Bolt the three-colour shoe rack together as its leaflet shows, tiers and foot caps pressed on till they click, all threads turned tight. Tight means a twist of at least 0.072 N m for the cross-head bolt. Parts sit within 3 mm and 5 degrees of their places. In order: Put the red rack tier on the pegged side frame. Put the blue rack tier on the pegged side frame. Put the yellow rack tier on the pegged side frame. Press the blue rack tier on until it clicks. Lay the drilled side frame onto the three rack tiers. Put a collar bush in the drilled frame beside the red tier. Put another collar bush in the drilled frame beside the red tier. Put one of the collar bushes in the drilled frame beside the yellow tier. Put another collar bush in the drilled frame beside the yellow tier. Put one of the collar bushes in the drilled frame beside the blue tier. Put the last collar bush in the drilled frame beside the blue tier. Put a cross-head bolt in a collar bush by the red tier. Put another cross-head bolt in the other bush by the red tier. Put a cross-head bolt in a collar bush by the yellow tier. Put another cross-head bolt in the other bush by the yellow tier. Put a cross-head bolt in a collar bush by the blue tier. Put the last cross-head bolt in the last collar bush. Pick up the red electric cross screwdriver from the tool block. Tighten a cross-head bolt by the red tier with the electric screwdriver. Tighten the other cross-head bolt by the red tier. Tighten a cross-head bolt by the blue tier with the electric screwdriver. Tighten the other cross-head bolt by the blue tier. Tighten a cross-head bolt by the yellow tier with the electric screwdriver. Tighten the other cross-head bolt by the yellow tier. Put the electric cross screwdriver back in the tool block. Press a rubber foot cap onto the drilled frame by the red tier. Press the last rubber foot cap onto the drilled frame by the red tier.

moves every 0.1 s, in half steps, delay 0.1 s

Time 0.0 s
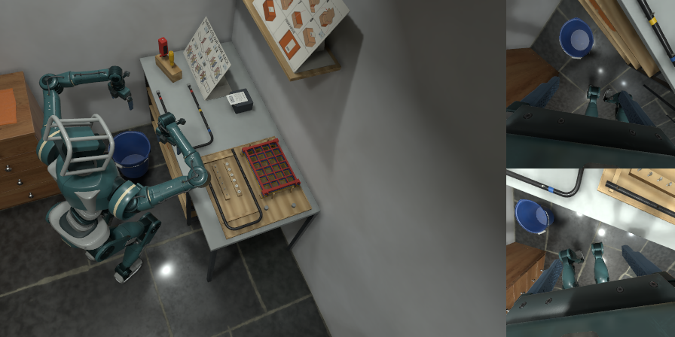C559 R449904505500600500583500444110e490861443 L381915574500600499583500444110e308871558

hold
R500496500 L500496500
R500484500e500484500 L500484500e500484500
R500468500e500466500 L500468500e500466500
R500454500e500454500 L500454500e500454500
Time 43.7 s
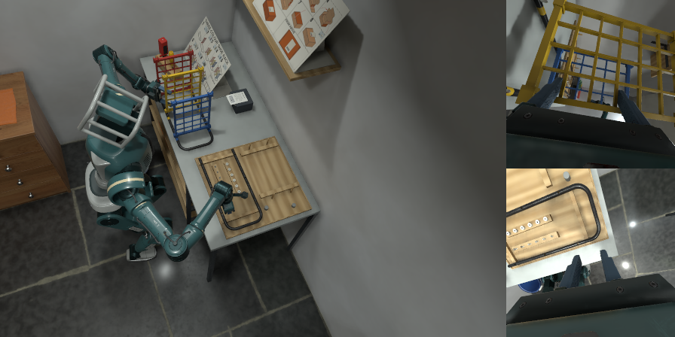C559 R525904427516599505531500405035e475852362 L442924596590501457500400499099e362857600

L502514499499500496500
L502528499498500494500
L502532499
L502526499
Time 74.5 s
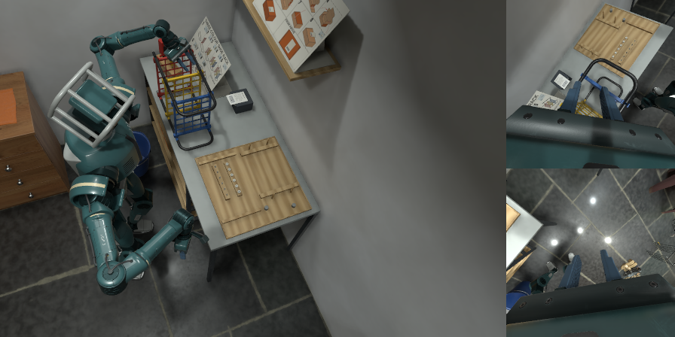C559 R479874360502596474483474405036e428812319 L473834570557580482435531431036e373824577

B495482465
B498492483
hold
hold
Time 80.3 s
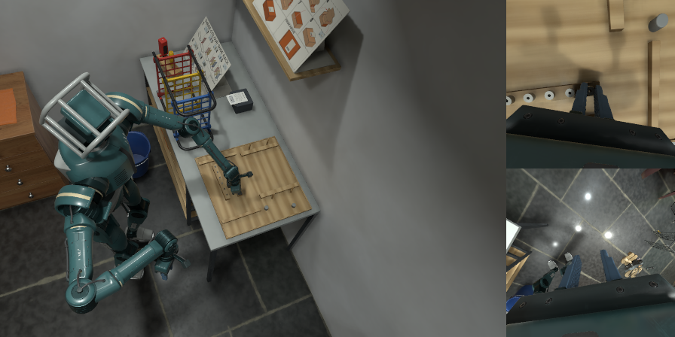C559 R467874343499596474473474407036e412812308 L542956475529596502508500400014e473860507

L496440537501492504500
L494438563500490506500e503454566
L492438583501486508500
L490440594501484510500
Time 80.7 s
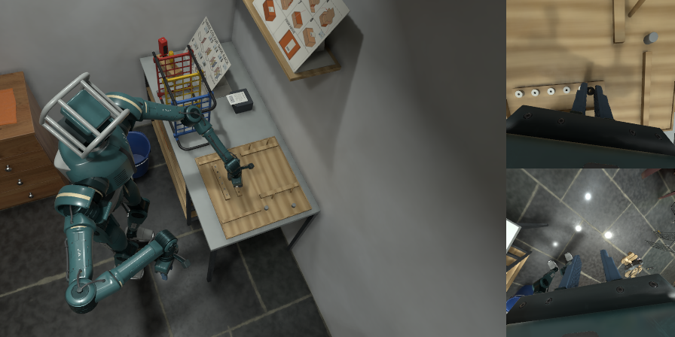C559 R467874343499596474473474407036e412812308 L542941485527596505514501401014e474849523

L488444595502484512500
L486444596499486511500
L484444596499486509500
L482444597500486506500e472460560
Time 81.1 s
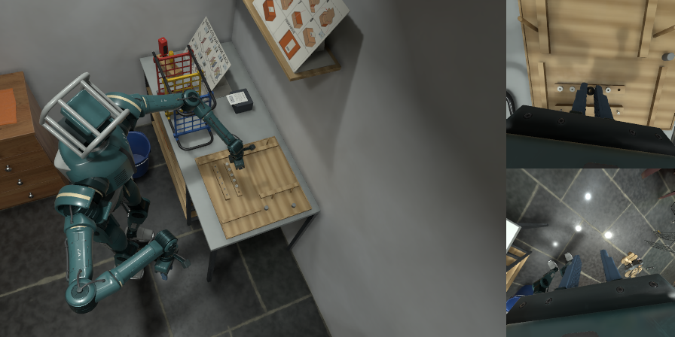C559 R467874343499596474473474407036e412812308 L539929505519598507524502403014e469842538

L481444595500486506500
L480446596500486506500
L480446596500486506500
L477448594499486504500
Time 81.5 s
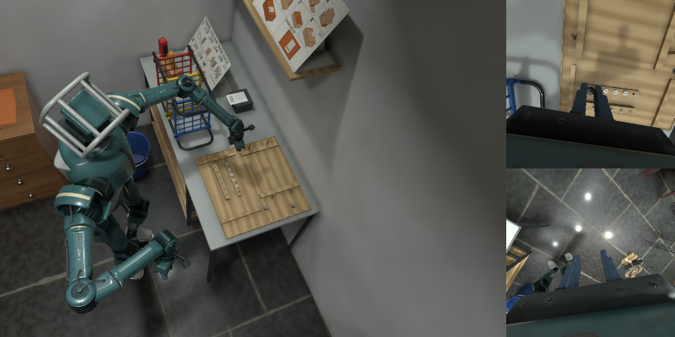C559 R467874343499596474473474407036e412812308 L535917525514599509534504406014e461835549

L475448595499486503500
L471450596501486502500
L469452595500486500500
L466452594500486500500
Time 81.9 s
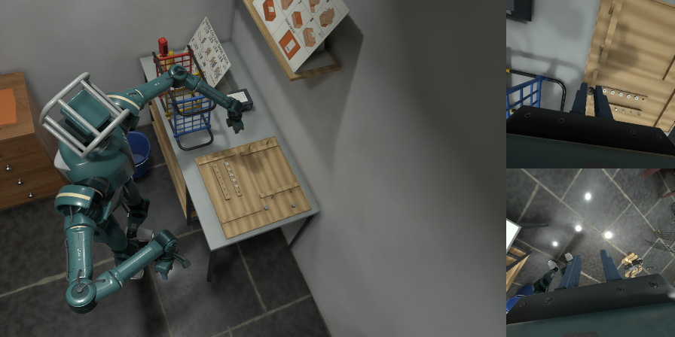C559 R467874343499596474473474407036e412812308 L530907545511599510543504410014e451830559

L462454595500486500500
L460454594499486498500e452476533
L457456593499484498500
L455456591499484498500
